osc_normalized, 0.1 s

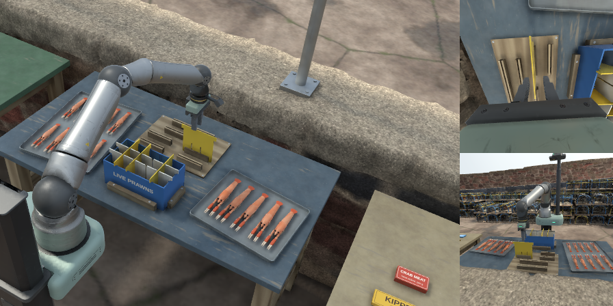R 702 -79 176, 0 0 -100, -100 -3 0, 28. Base. Camera -639 -761 1401, 69 27 -67, 45 -88 11

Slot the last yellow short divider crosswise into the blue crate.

[0.008, -0.003, -0.017, -0.001, 0.004, -0.003, 0.48, 0.000, 0.000, 0.000]
